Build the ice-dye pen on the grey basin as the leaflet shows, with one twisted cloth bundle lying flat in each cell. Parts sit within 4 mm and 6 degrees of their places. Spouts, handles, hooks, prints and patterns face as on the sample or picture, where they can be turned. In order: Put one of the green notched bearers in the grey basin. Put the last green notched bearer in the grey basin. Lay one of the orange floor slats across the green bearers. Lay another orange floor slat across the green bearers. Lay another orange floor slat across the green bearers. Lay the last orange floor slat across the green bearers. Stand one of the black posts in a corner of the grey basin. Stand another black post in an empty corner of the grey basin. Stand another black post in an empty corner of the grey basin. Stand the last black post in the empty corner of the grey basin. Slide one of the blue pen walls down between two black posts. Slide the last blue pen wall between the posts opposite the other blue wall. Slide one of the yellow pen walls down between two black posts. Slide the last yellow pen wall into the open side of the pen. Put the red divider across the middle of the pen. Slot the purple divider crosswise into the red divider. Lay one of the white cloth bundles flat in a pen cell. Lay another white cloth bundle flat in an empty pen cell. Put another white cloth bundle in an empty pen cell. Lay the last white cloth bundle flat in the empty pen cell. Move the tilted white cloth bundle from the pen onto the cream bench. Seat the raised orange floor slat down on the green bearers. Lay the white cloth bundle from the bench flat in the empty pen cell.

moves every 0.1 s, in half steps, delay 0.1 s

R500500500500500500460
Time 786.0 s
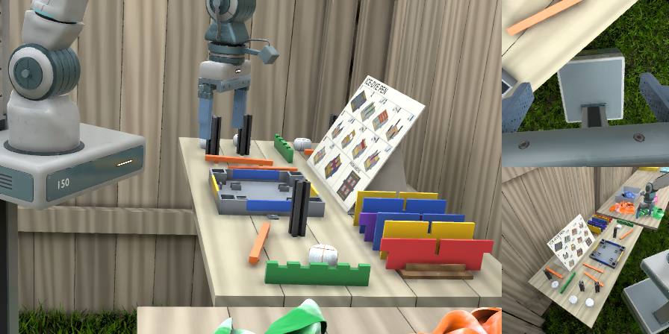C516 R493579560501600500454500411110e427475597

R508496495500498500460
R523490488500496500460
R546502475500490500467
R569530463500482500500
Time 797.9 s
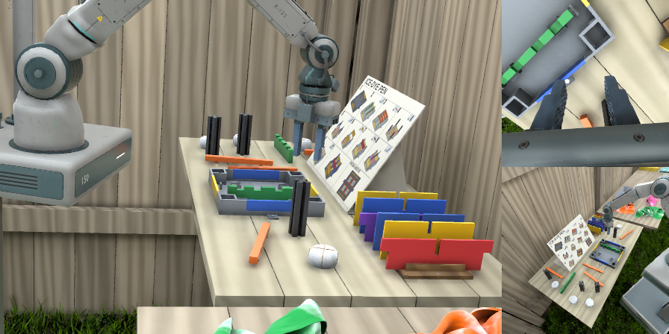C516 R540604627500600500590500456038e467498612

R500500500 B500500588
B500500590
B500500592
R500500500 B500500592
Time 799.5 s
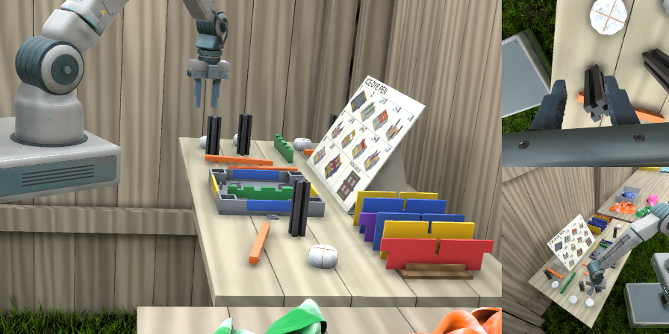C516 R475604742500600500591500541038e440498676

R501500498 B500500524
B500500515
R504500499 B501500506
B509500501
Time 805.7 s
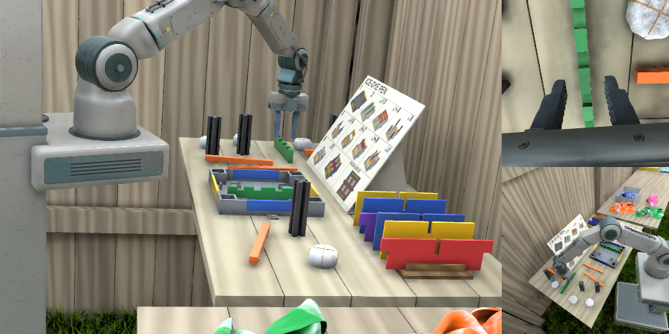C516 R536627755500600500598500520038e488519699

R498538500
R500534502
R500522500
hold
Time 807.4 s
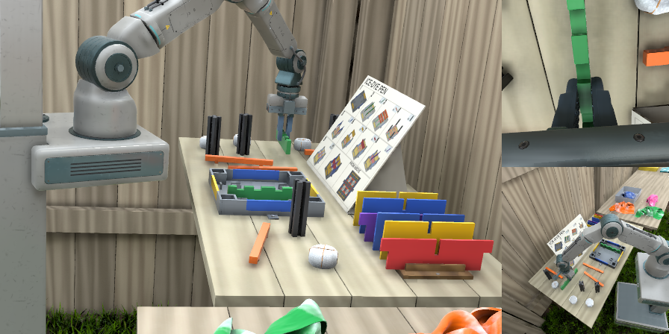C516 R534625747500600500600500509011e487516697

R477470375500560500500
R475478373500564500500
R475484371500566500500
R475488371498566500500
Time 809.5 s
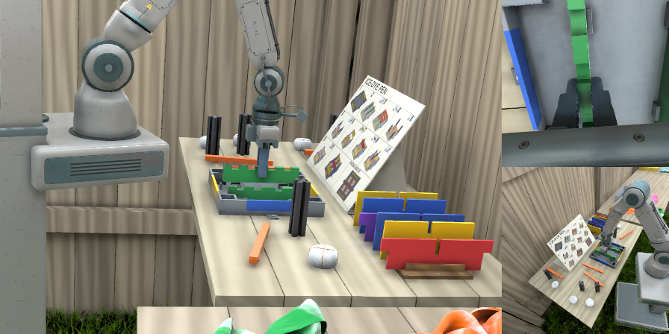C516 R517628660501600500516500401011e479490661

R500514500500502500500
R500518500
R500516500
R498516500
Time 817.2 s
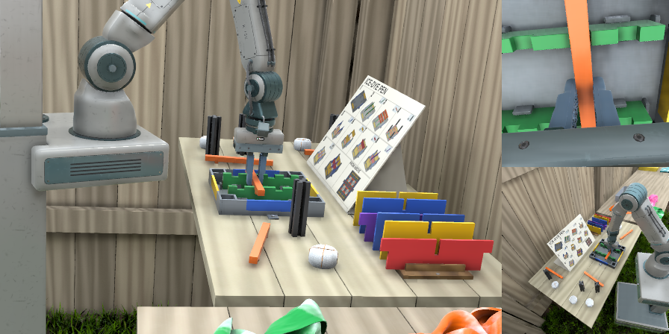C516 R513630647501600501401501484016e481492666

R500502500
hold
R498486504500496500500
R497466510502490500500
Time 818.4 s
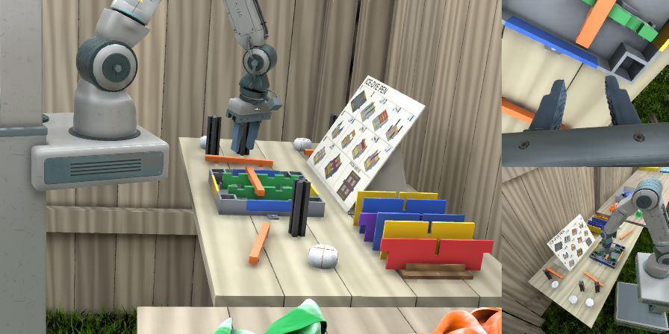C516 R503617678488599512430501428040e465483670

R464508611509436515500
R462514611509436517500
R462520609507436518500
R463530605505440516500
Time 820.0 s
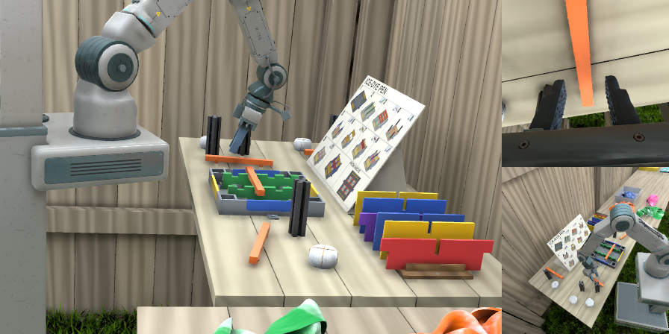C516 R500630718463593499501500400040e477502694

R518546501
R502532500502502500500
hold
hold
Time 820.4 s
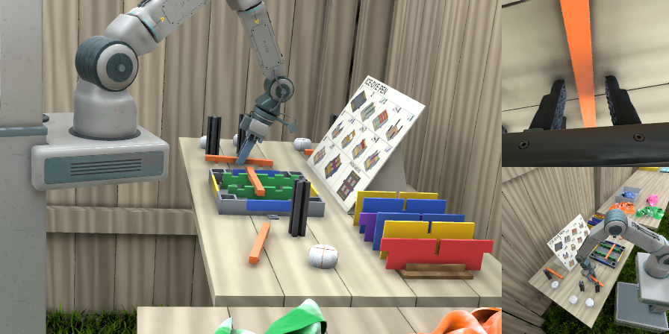C516 R504637718462593500500500400040e483509696

hold
hold
hold
R500500500500500500460
hold
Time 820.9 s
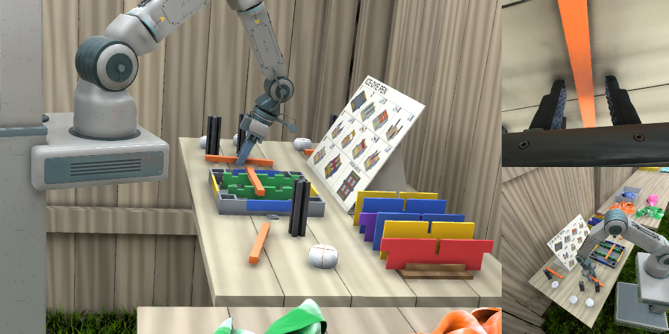C516 R504637718463593500500500400040e483509695

hold
hold
R500496500
R500474496
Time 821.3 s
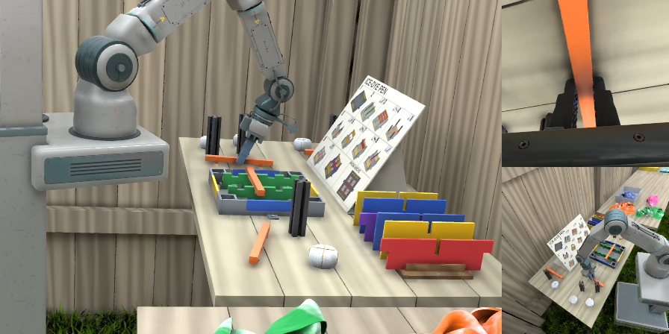C516 R504637718463593500500500400015e483509695

R499450486500506500500
R497434452500526500500
R498436416500548500500
R498446388500564500500
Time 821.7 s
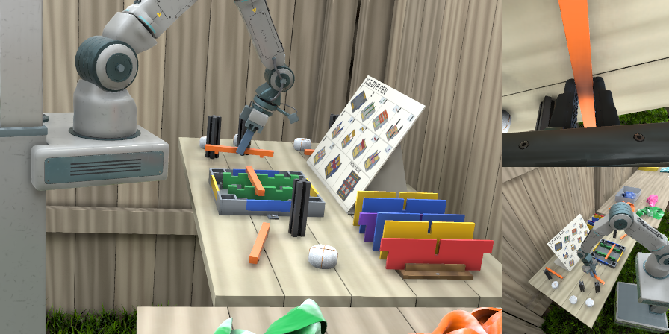C516 R503627712463593504489500401015e480503691

R497456378500570502500
R497468376500574502500
R499476376500574502500
R501482376498574500500
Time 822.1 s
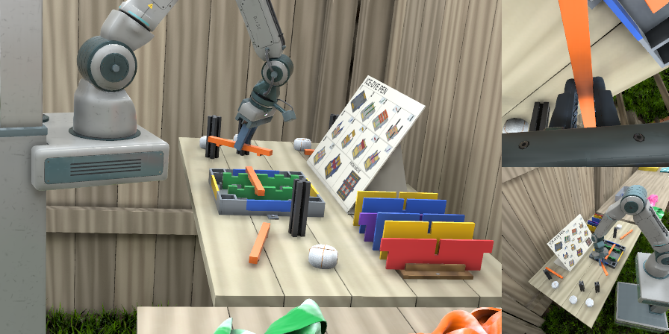C516 R503619688469593522443501418015e476491673

R501484374498574500500
R503490369500574500500
R503496367500572500500
R502510382500562500500e510502447
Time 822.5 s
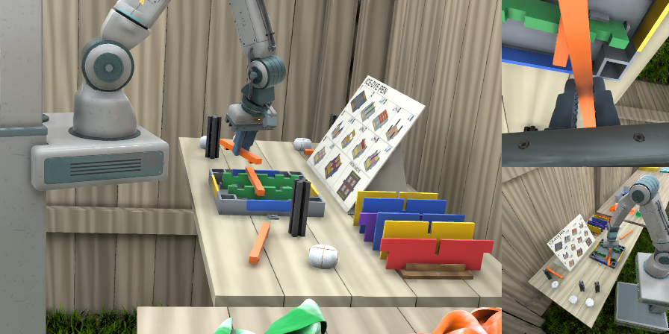C516 R503617662484592535410501456015e473485658

R501522404498548500500
R500540442498526500500
R500550474498510500500
R500538496500502500500
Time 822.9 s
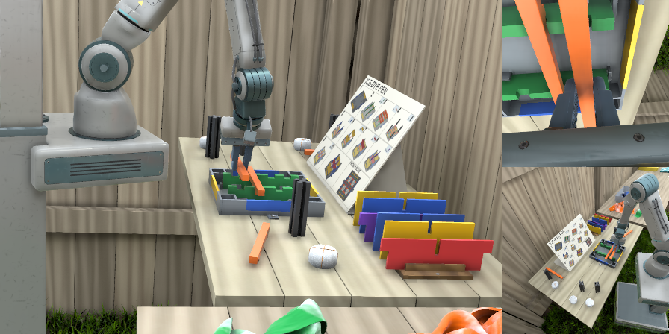C516 R503622645494593537401501483015e477488649

hold
hold
hold
hold
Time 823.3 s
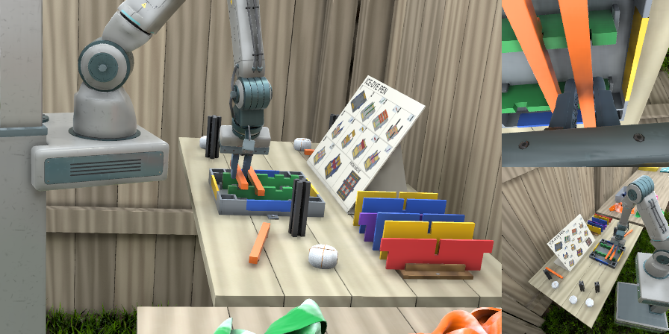C516 R503626645495593537401501484015e482491647

R500508500
R500516500
R500520500
R500516500
R500510500
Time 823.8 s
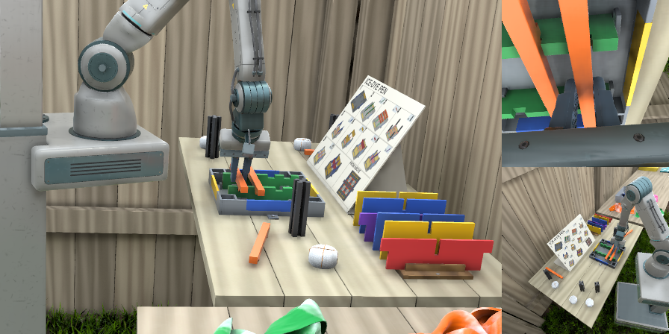C516 R503628645495593537401501484015e484492647

hold
hold
R500502500500500500513
hold
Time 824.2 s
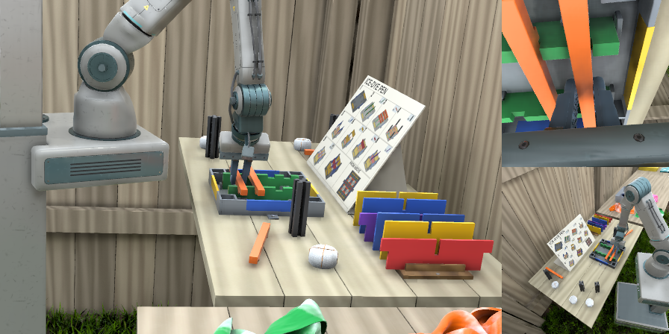C516 R503629645495593538401501484015e485493646

hold
hold
R500494500
R500474500
R500452496498500500500
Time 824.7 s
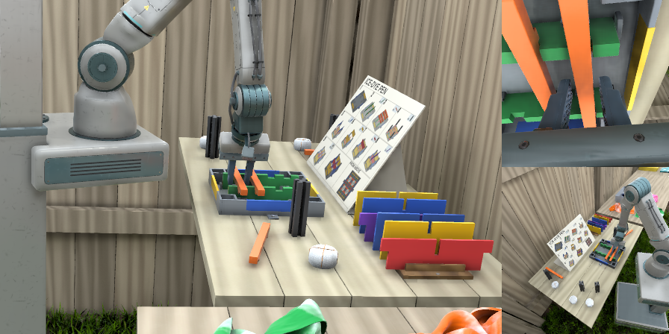C516 R503629645495593538401501484028e485493646

R505440482496504500500
R511442461492506501512
R523458424488510499500
R530476392482514497500
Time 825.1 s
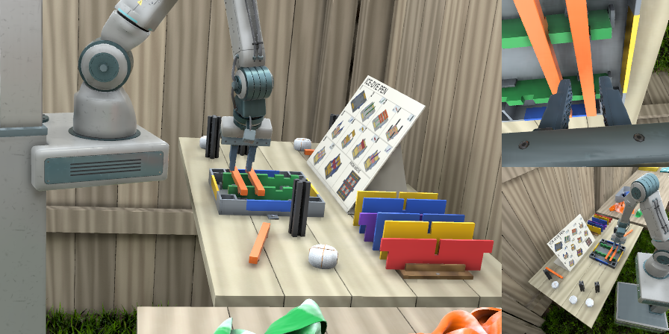C516 R504619641495594535401500486036e476487648

R535496371478520500500
R537506367474520500500
R537516369474520500500
R535522369474520500500
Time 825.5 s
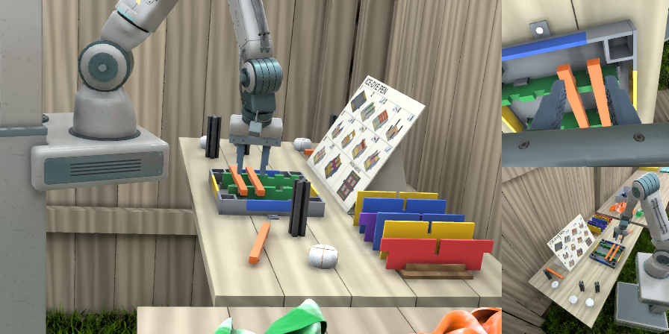C516 R511616618499598522400500498040e478488645

R531530373476520502500
R530538386478518502500
R522544414482512501500
R514544445488508501500
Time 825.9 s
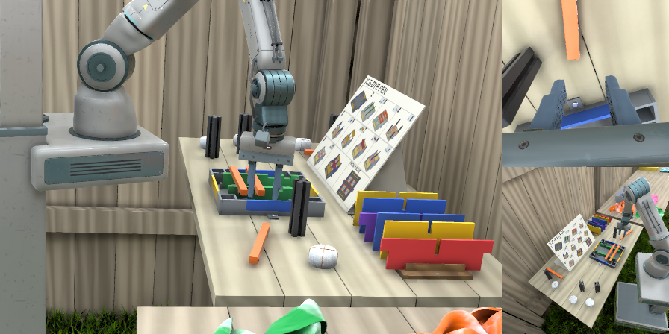C516 R517621593500600506401500511040e488497640

R506530475492504501500
hold
hold
hold
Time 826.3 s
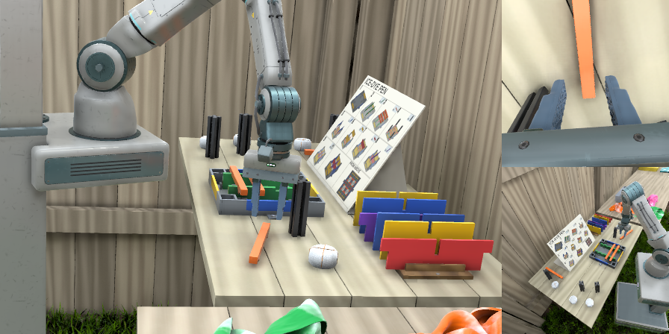C516 R519628586500600500401500515040e494503637

hold
R497502482
R493504462
R490510441
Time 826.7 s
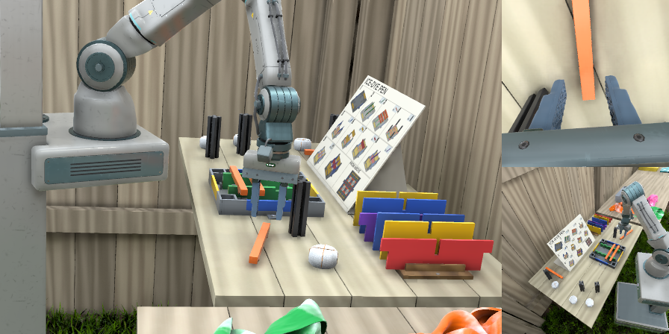C516 R519628584500600500401500515040e494503637

R489516435
R490526443
R493536458
R498540478
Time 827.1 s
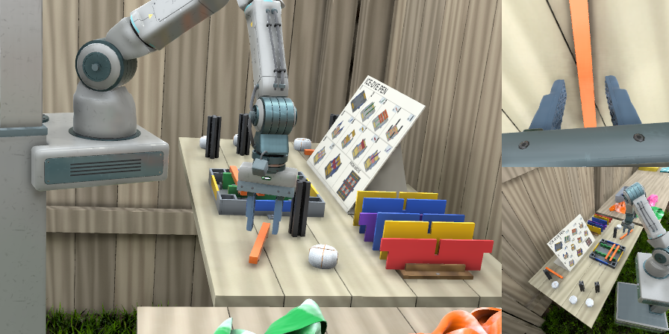C516 R517632572500600500401500515040e495507628

R499538492
R500524498
hold
hold
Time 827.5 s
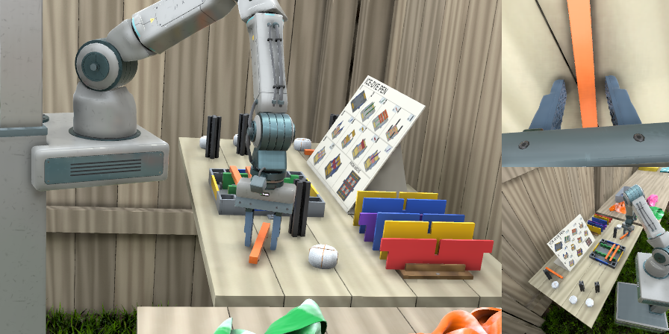C516 R516638570500600500401500515040e498512623

hold
R500500500500500500460
hold
hold
hold
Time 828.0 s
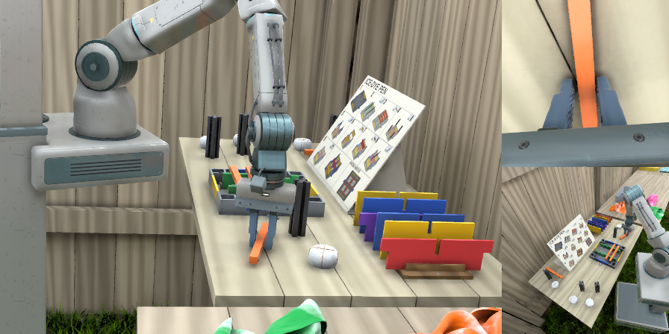C516 R516638570500600500401500515015e498512623

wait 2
R500486506
R501460514500498500500
R505436538500494500500
R507426572500490500500
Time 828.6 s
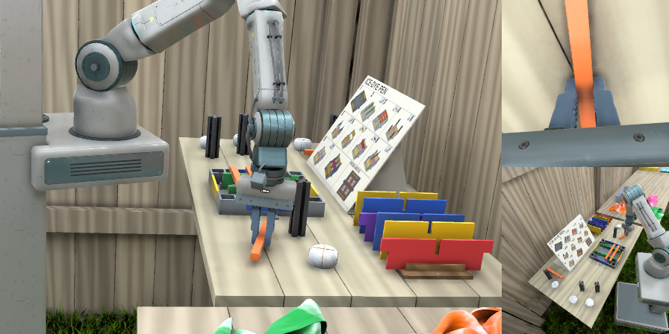C516 R517635571500600500401500514015e497510625

R511430603500488500500e464438591
R513442625500486500500e461444597
R516458633500484500500e461454593
R516472637500484500500e460464587
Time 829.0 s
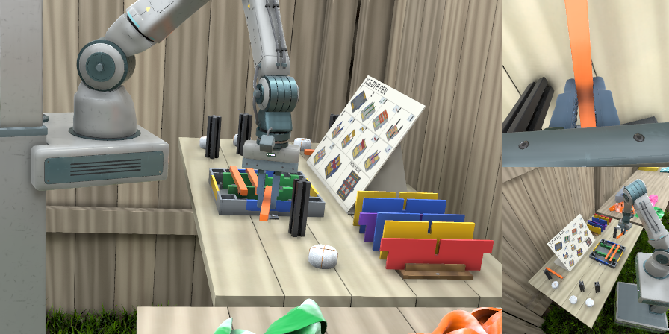C516 R519621589501600500400501507015e490498641

R516480639502484500500
R514484641502484500500
R516490639500484500500
R516498639500484500500
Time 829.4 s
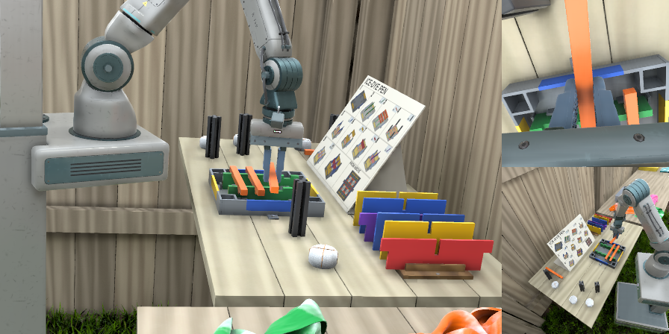C516 R522617617501600500400501495015e481491658

R515510631500486500500
R512522613500488500500
R510536580500492500500
R505550542
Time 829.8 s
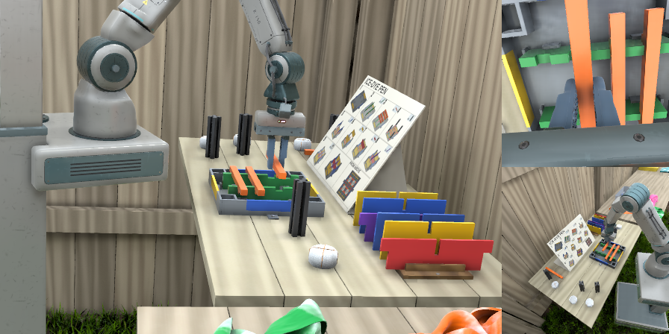C516 R525618643501600500401501486015e477491671

R501544512
R500526500502500500500
hold
hold
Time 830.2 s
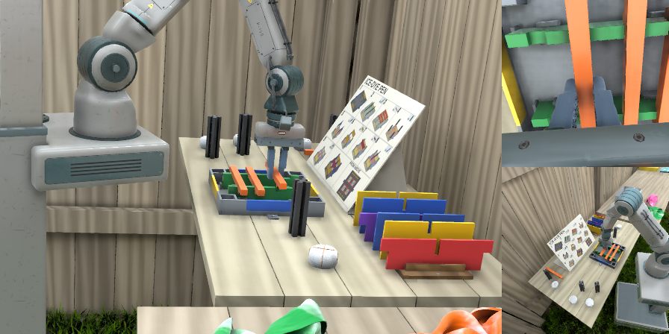C516 R525626649501600500401501484015e482495673

hold
R500506500
R500516500
R502520500500498500500
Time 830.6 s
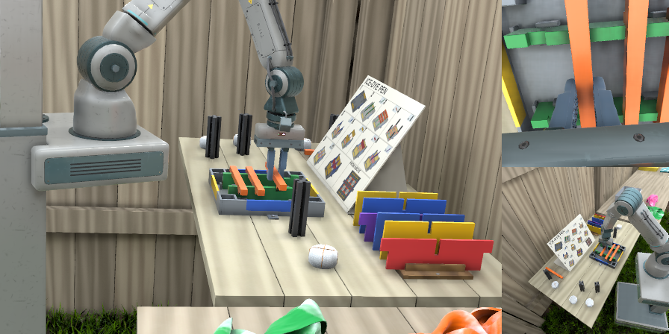C516 R525627649501600500401501484015e482495673

R500518500
R500510500
hold
hold
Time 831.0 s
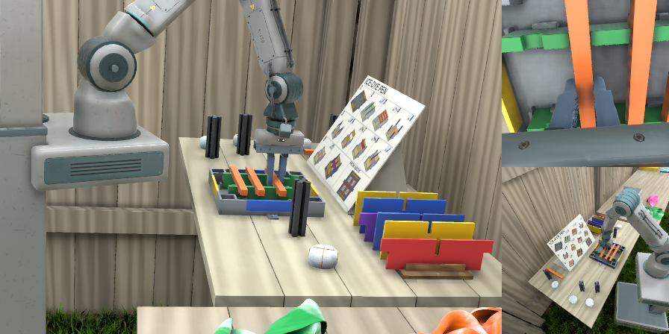C516 R526630649501600500401501483015e484497672

hold
R500500500500500500513
hold
hold
hold
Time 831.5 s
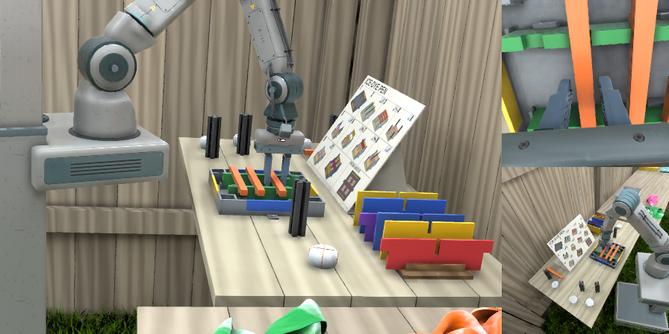C516 R526630649501600500401501483028e485497672

R500486502
R500460504
R506440524498490498512
R516432555492476499500
R526444590486462497500
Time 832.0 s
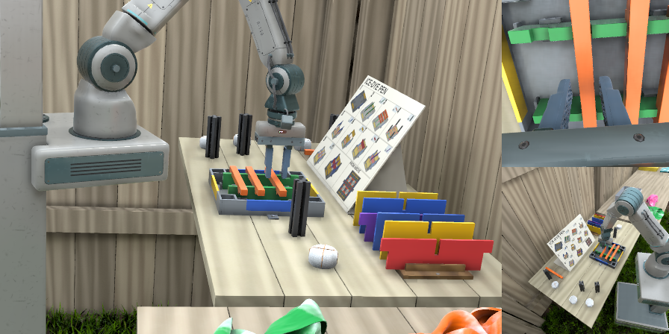C516 R526624650501600500402501481029e480494674

R534460614484454495500
R537478624483448493500
R539488628481444491500
R539498630483442487500
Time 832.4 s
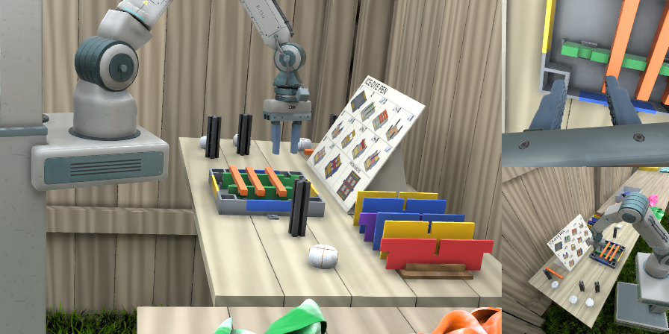C516 R532615671506599491412501453040e469493688

R541502631485442485500
R541504629487442483500
R543506631487440483500
R542510633489440481500
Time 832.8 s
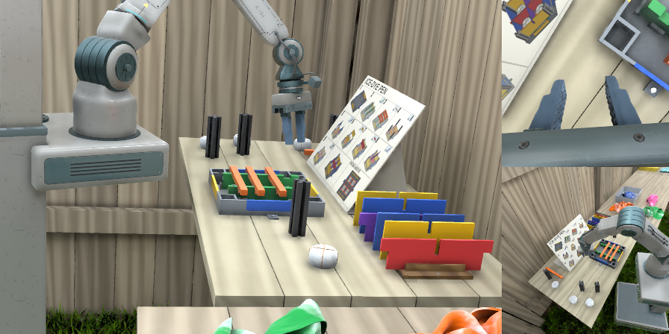C516 R540614697520597484437501422040e463498702

R544512635491440481500
R542516635495442480500
R542518635497444480500
R539524632499448480500
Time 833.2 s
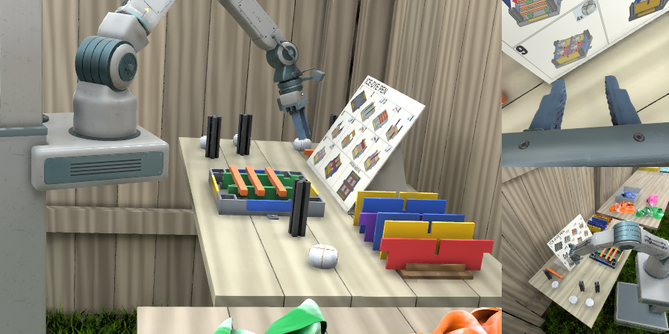C516 R548617724538592490474500403040e461507712

R537530630499450482500
R532538610501460484500
R524540581503472488500
R515532545504484494500
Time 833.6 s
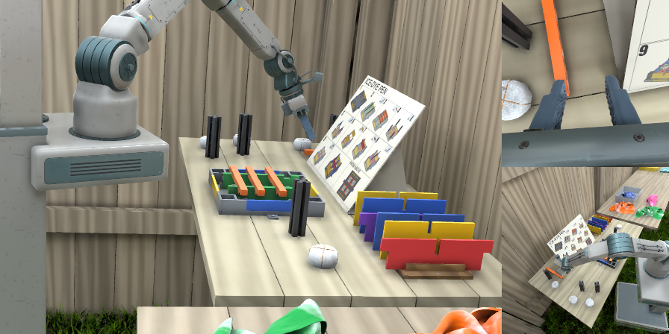C516 R556622750550586503507499400040e463517719

R507516518502492498500
hold
hold
hold
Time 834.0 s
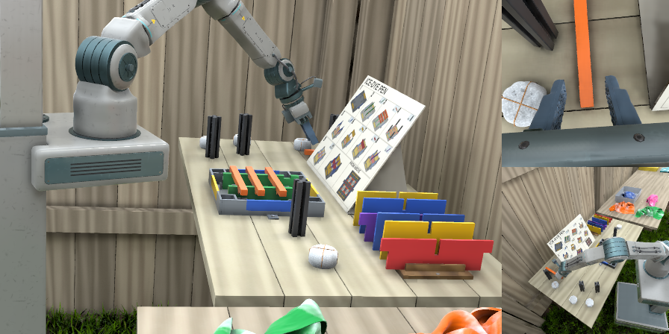C516 R557627756552585508515500401040e465522721

R506520502
R508540503
R506552502
R502544500
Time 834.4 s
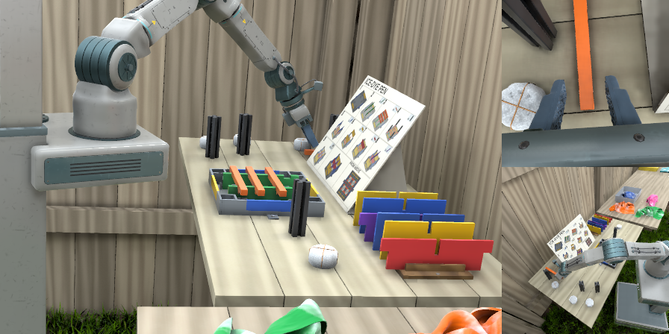C516 R558630756552585508515500401040e467525721

R500526498
hold
R500502500
R500500500
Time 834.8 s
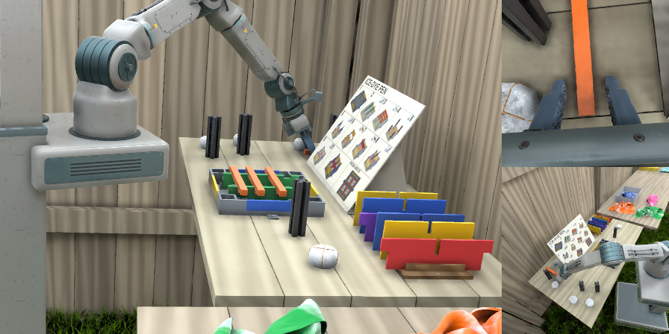C516 R559636756552585508515500401040e468529723

hold
R500500498500500500460
hold
R500500500
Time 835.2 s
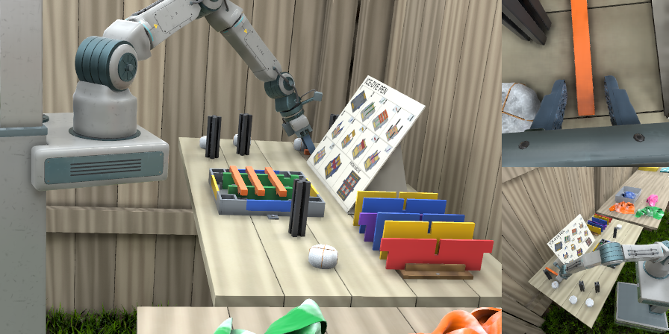C516 R559636756552585508515500401023e468529723

hold
hold
hold
R500492500
R500480500
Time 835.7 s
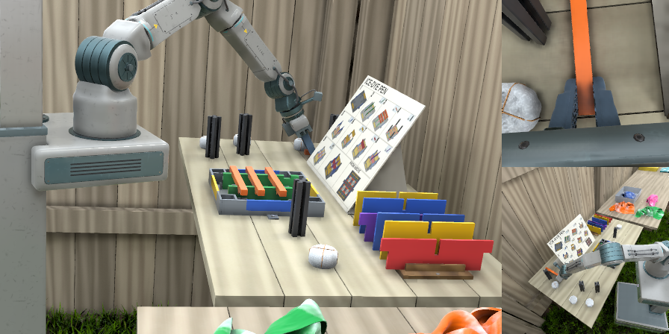C516 R559636756552585508515500401015e468529723

R500468500
R500462500
R500458500
R500460500
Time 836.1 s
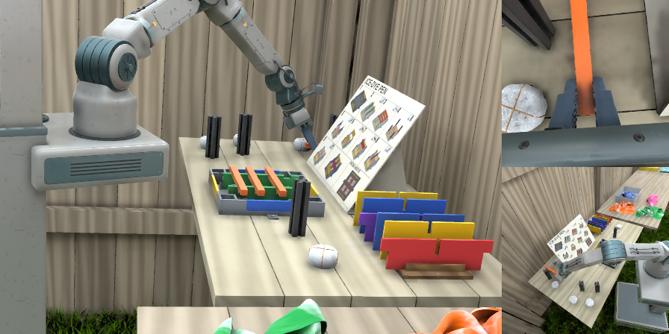C516 R559630756552585508515500401015e467525722

R500468500
R500484500
hold
hold
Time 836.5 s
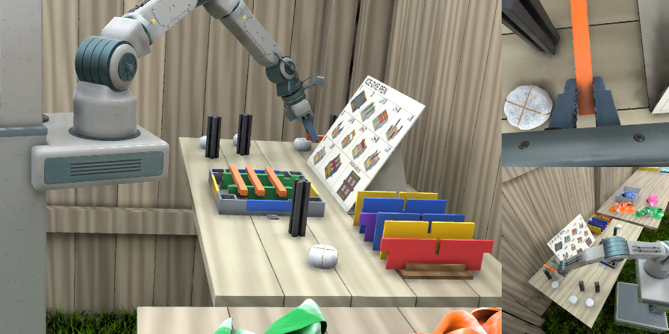C516 R559625756552585508515500401015e466521720

R500472500
R500442500
R500404500
R500384498
R502368500
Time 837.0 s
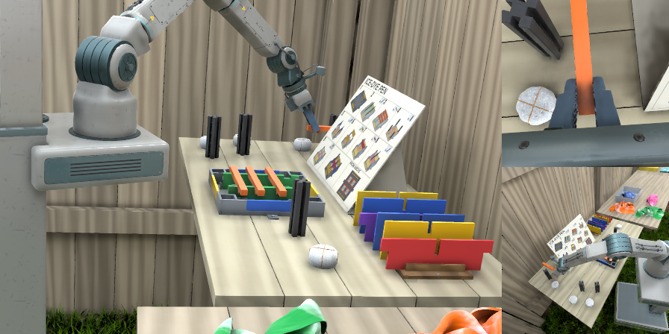C516 R558615756552585508515500401015e464516717

R502362500
R500362500
R500362500500502500500e472454472
R499366492500506500500e472462476
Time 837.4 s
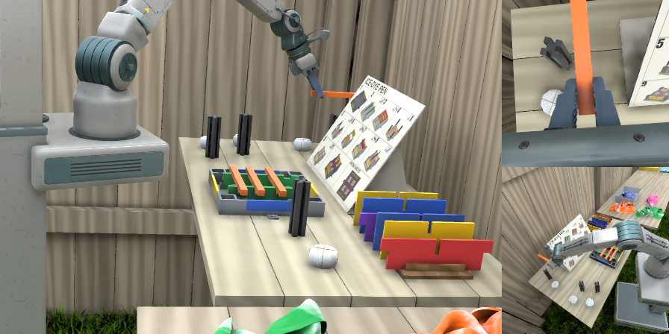C516 R558588756552585508515500401015e459503710

R495376480500514500500e472466478
R486408445498526498500e466464474
R478446409500536498500e458462473
R470490382500544500500e454466477
